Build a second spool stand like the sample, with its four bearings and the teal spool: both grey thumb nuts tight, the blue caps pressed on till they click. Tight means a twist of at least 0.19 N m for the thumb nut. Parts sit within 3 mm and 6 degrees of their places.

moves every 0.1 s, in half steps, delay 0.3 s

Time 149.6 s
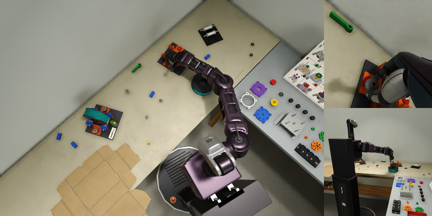C573 R508812422500600500436500577011t514521604i514553605m505538553r492535547l482535543e572753357

hold
hold
hold
hold
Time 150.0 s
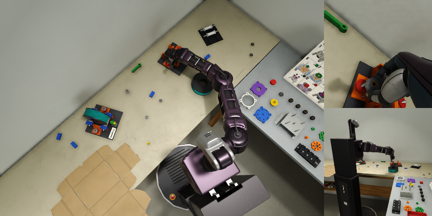C573 R508811425500600501436500577011t514521604i514553605m505538553r492535547l482535543e572753362

hold
hold
R499498497
R496502499
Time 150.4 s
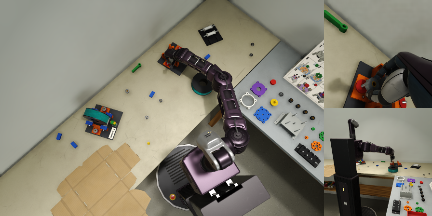C573 R508812425500600501436500577011t514521604i514553605m505538553r492535547l482535543e571753362

R494506501
R494508501498500499500
R494506501
R494506501499500502500
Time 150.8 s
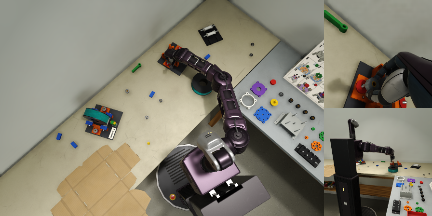C573 R507812425500600501436500577011t514521604i514553605m505538553r492535547l482535543e570753362

R496508502499500502500
R497508501
R497506498
R498506499
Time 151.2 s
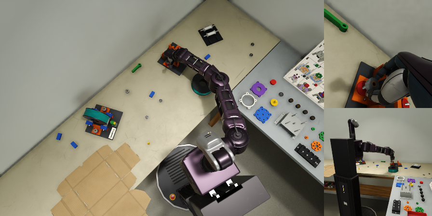C573 R506814426500600499436501577011t514521604i514553605m505538553r492535547l482535543e567754362

R499508497
R499508497
R499510497
R499510497
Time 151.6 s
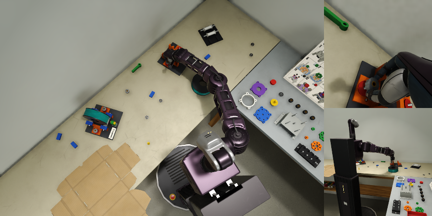C573 R506816426500600499436501577011t514521604i514553605m505538553r492535547l482535543e565755361

R499508497
hold
R499498497
hold
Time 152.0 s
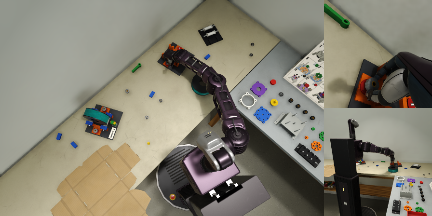C573 R506818426500600499436501577011t514522604i514553605m505538553r492535547l482535543e564757360

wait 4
Rt501513496i501488496r500501500
R501500496t500506499i500495499
R500500493t500499500i500501500r500499500
R501500491t500497500i500503500r500499500
R501500491t501495500i501504500
R503500492t500489500i501512499m500499504r500500502l500499503
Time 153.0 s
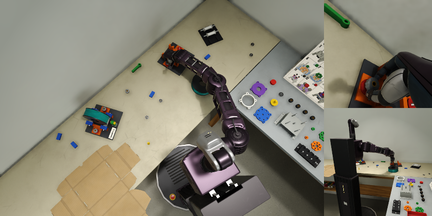C573 R506818426500600499436500577012t514522604i514554606m505538553r492536547l482535543e564757360

R501500491503500499500t499492500i499512499m500500505r500499503
R501500491t499495500m500500506r500499506l501498505
Rt499499500i498502500m500500505l500500503
Rm500499504
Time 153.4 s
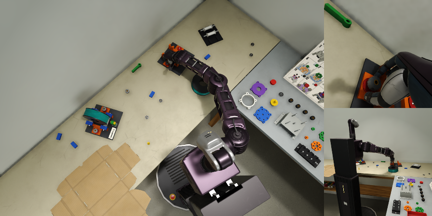C573 R506818425500600499436501577023t514515604i515563606m505537554r492535548l482534544e566757361

R499498497i500498500m500499503r500500502l500500501
Rm500500502r500500502l501499502
Ri500499500l501499502
R501498496
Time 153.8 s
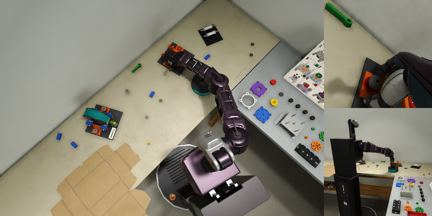C573 R507819424500600500436500577028t513512604i513568605m505536561r492534553l481534548e568757361

R506498492
R513498492
R521498497
R527498499
R529498493
R523498484i500497500
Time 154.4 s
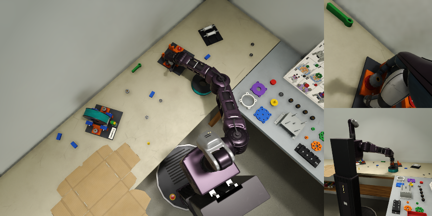C573 R507819423500600500436500577028t513512604i513567605m505537562r492534555l482533550e570757361

R514498476i501497500
R503500471i501497500
R492500468i501497500
R481498471
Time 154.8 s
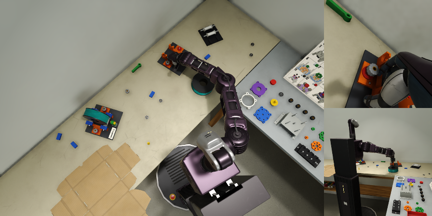C573 R513818422500600500436500577028t513512604i512568605m505537562r492534555l482533550e576757361

R470498476i502498500
R466500490i502502501
R467500502
R476500515i501506501
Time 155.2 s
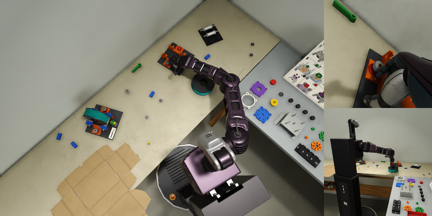C573 R513818417500600500437500577026t513512604i512563605m505537562r492534555l482533550e580757361

R483500522i500506500
R495498526i499505500
R505498525i499504500
R516498520
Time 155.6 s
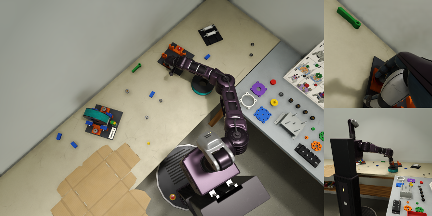C573 R507818417500600500436500577026t513512604i514563606m505537562r492534555l482533550e575758361

R523498513i499500499
R527498503i499499499
R526498493i499498499
R521498483i499497500e534492503
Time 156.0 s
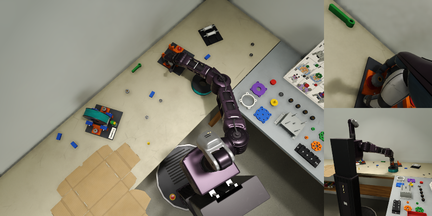C573 R508818423500600500436500577029t513512604i514570606m505537562r492534555l482533550e571758361

R515498474
R503498471i500496500
R492500468
R483500472i501498500
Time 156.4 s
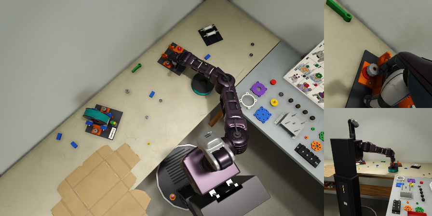C573 R513818423500600500436500577029t513512604i512569605m505537562r492534555l482533550e576757361

R472500477
R468498491
R467500502i502504501
R471500515i501506501
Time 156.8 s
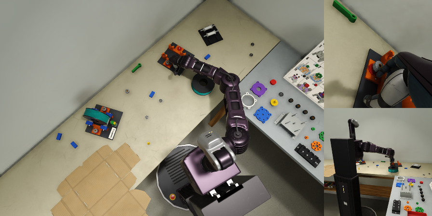C573 R514818418500600500437500577027t513512604i511565605m505537562r492534555l482533550e580757361

R482500524i501508501
R494500527i500507501
R507498526i499506500
R516498520
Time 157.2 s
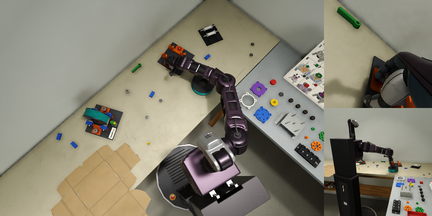C573 R507818417500600500436500577026t513512604i514563605m505537562r492534555l482533550e575757361

R523498513i499500500
R526498505i499498500
R526498493i499496500
R521498483
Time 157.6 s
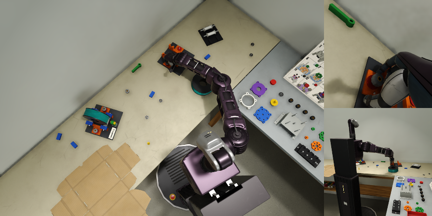C573 R508819423500600500436500577029t513512604i513570606m505537562r492534555l482533550e571757361

R514498476i500497499
R503498471i501497499
R492498468i501497500
R481498471i502496500
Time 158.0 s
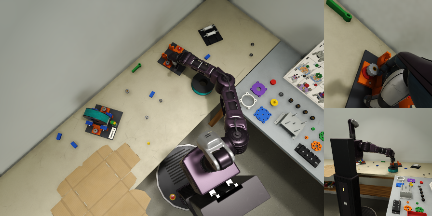C573 R513818423500600500436500577029t513512604i512569606m505537562r492534555l482533550e576757361

R470498476e489496502
R466500490
R467500502i502504501
R476502515i501506501
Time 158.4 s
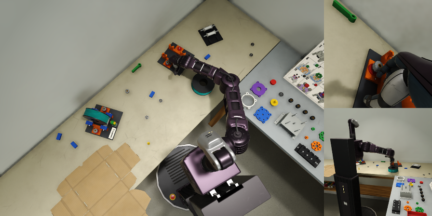C573 R513818417500600500437500577026t513512604i512563605m505537562r492534555l482533550e580757361

R485500523i500507501
R495498526
R505496525i499504500
R507498522i499502500
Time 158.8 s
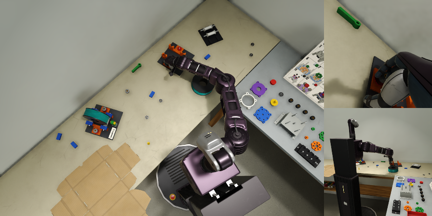C573 R507819417500600500436500577026t513512604i514564605m505537562r492534555l482533550e575757361

R502498516i499500500
R494498506i499499500
Ri499498500
hold
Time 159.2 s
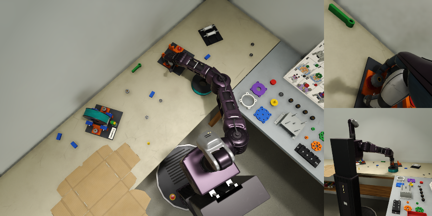C573 R507819423500600500436500577029t513512604i514569606m505537562r492534555l482533550e570757361

Ri500498500
hold
hold
R504498493
R508498491
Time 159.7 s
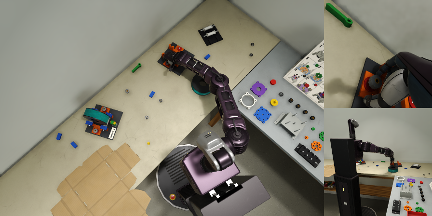C573 R507818424500600500436500577028t513512604i513567606m505537562r492534555l482533550e568757361

R518498495
R522498500
R527498496
R525498488
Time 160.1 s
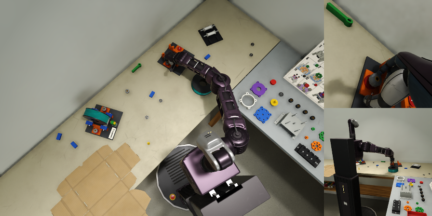C573 R508818423500600500436500577028t513512604i513567606m505537562r492534555l482533550e570757361

R519498479i500497499
R509498472i500497499
R498500470
R490498472
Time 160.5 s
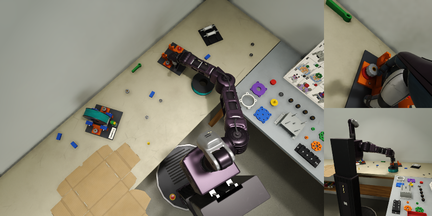C573 R513818422500600500436500577028t513512604i512568606m505537562r492534555l482533550e576757361

R478498476
R469500485i502501501e482496502
R466500497
R468500508i502506501
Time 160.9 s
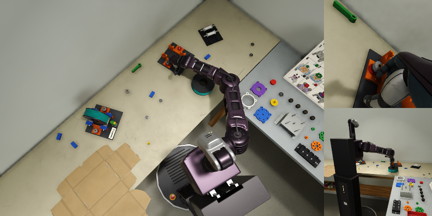C573 R513818417500600500436500577026t513512604i512564604m505537562r492534555l482533550e580757361

R478500519i501508501
R488500526i500509501
R501498527i499507500
R512498525i499505500
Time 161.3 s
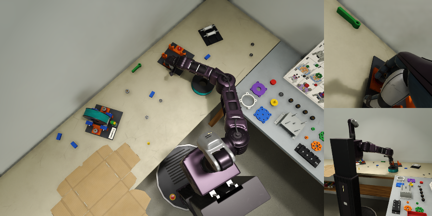C573 R507818417500600500436500577025t513512604i514563605m505537562r492534555l482533550e576757361

R520498518i499502500
R523498508i498499500
R526498498i499496500
R522498488
